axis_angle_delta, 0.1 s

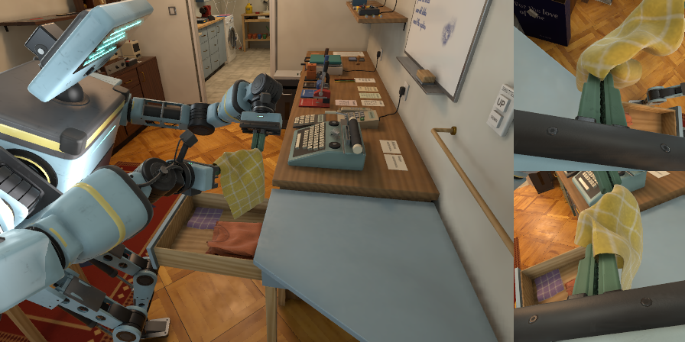R 471 -110 1073, 52 76 -38, 84 -54 7, 2. L 567 -24 1053, -21 -73 -65, -96 28 0, 2. Base. Camera 546 -725 1459, 3 84 -55, 100 -5 -4

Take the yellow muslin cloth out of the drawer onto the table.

right position: 0.2 -0.4 0.8; rotation: -0.92 0.09 -0.37 5.4; gripper: 0.2
left position: 0.2 0.1 -0.4; rotation: 0.00 0.00 1.00 1.5; gripper: 0.0
base: 0.0 0.0 0.0
